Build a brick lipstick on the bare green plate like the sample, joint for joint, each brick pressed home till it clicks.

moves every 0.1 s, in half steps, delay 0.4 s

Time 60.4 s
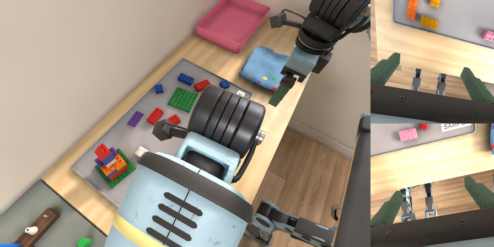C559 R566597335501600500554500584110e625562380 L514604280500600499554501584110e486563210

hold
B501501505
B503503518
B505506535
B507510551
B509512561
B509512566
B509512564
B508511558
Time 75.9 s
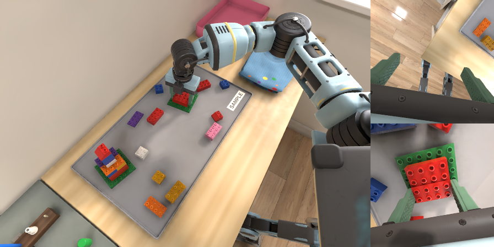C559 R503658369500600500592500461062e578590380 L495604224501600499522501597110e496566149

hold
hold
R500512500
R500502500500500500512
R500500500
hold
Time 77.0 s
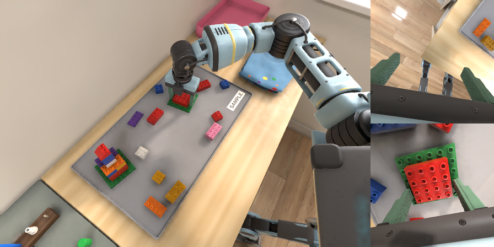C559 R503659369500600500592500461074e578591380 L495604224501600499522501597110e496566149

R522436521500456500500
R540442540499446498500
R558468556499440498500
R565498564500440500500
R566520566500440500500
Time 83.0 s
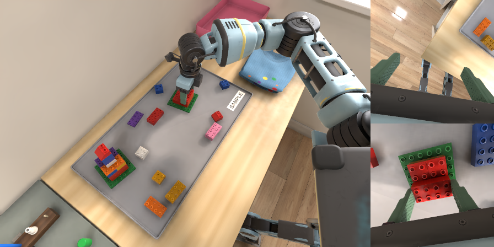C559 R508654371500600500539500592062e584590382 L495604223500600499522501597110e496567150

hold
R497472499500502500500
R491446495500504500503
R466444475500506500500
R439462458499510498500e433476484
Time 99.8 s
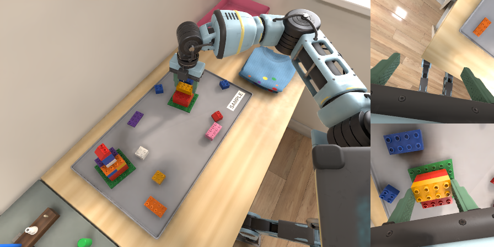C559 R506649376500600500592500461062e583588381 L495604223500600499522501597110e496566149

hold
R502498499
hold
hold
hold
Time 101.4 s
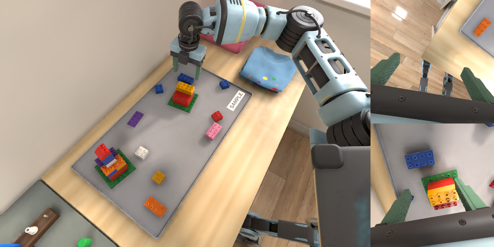C559 R507642389500600500590500457077e583586381 L495604224501600499522501597110e496566149

R501506502
hold
hold
R499516503500504500500
R499532503
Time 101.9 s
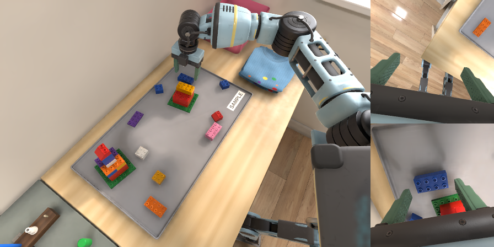C559 R507653398500600500589500455077e582590381 L495604224501600499522501597110e496566149

R499536503
R500526500
R500514500
hold
hold
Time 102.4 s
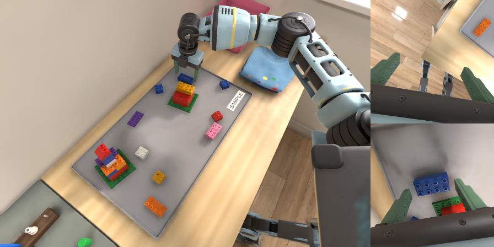C559 R507656398500600500588500453077e581591381 L495604224501600499522501597110e496566149

R500500500501500502475
hold
hold
hold
hold
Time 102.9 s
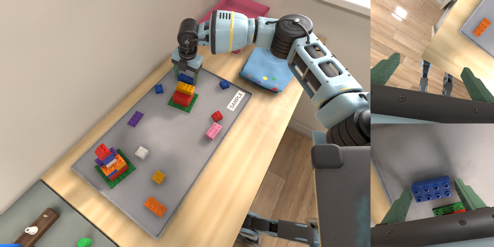C559 R507660398500600500588500453077e581592381 L495604224501600499522501597110e496566149

hold
R498476490
R497448477e505476502
R496424463499498498500
R493410451499496498500
R491404445500494500500
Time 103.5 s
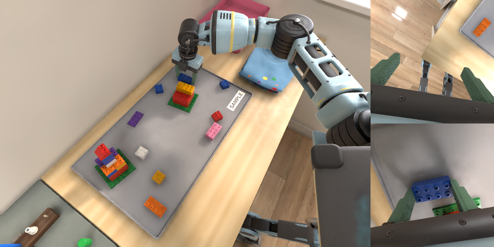C559 R507660398500600501588501453062e581592381 L495604224501600499522501597110e496566149

R492406443
R492412438499496498500
R490424435499496498500
R489472431499496498500
R490528435500496500500
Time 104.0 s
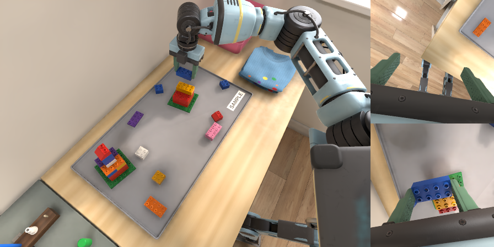C559 R505640388499600501590501455062e582585381 L495604224501600499522501597110e496566149

R493572457498496501500e498512501
R496588480498496501500
R499576492500496500500
R501556497
R500530500
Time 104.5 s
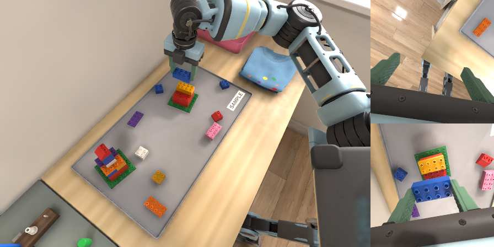C559 R503628370500600501591500459062e579582380 L495604224501600499522501597110e496566149

hold
hold
hold
R502502504
R504506509
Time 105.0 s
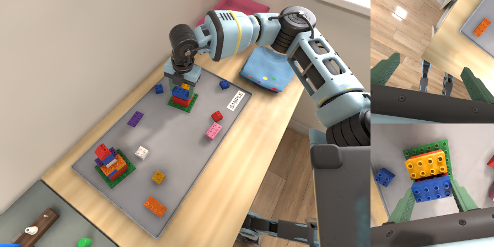C559 R503645368500600501592500461062e578586380 L495604224501600499522501597110e496566149

R504510509
R502510504
R500510500
R500510500
R500512500
R500516500
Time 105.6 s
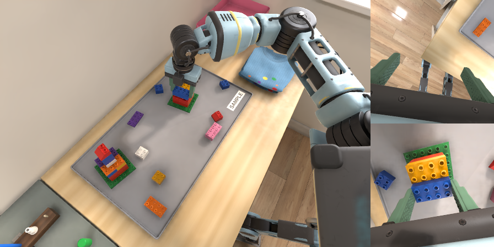C559 R503646369500600501592500461062e579587380 L495604224501600499522501597110e496566149

R500522500
R500528500
R500528500
hold
hold
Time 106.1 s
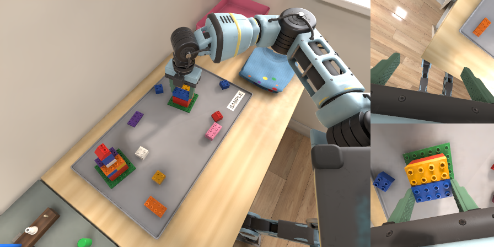C559 R503648369500600501592501461062e579587380 L495604224500600499522501597110e496566149

R500512500
R500502500499498498512
R500500500
hold
hold
R500498500
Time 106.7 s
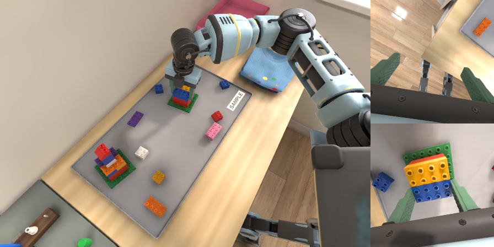C559 R503649369500600501592501461062e579587380 L495604224501600499522501597110e496566149

hold
hold
R500472494500502500500
R498448484500504500503
R490448450500504500500
R485462417500504500500e469478489
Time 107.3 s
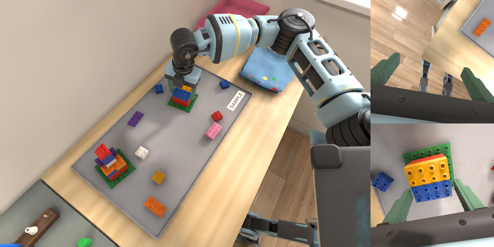C559 R503649369500600501592500462074e579587380 L495604224501600499522501597110e496566149

R480482400500506500500e459476484
R480498394498506501500
R481508391498506501500
R480512389500506500500
R479516392500506500500
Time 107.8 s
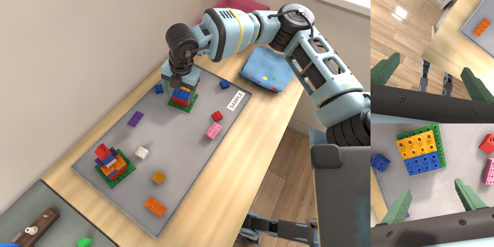C559 R501638356500600501591500458077e575584379 L495604224501600499522501597110e496566149

R480518394
R480518394498504501500e430494455
R480520394500506500500e430494451
R480520394500506500500e430500446
R482522393498506501500e433504441
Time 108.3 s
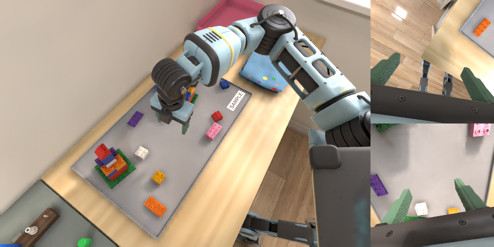C559 R495641327500600501588500453077e560581372 L495604224501600499522501597110e496566150

R480522394498506501500e437504437
R481524395500506500500e436506429
R482524397500506500500
R484524407498504501500
R487520425498504501500
